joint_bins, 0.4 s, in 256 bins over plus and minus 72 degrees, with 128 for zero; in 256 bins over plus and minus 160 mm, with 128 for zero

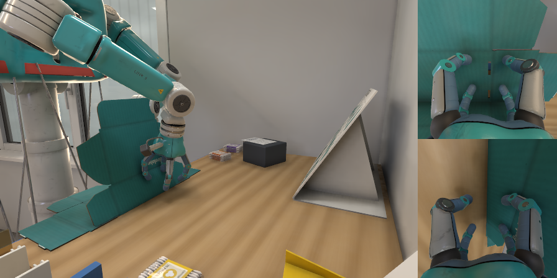R joints 68 3 -96 40 105 -65 -80, 423 -7 830, -28 11 -95, -54 81 25, 70, tips 0 -42 123, 40 0 123, 0 41 123, -41 0 123. L joints 45 20 -81 87 47 -75 23, 331 66 795, 1 -1 -100, -55 83 -1, 70, tips 0 42 123, 43 0 123, 0 -41 124, -42 0 123. Torso joints 592. Base. Camera 747 -558 1057, -33 92 -20, 94 33 -2

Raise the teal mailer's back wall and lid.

128 128 128 129 128 128 128 143 128 128 128 129 128 128 128 128 128 128 128 128 128 128 128 128 128 128 128 146 128 128 128 128 128 128 128 128 128 128 128 128 128 128 128 128
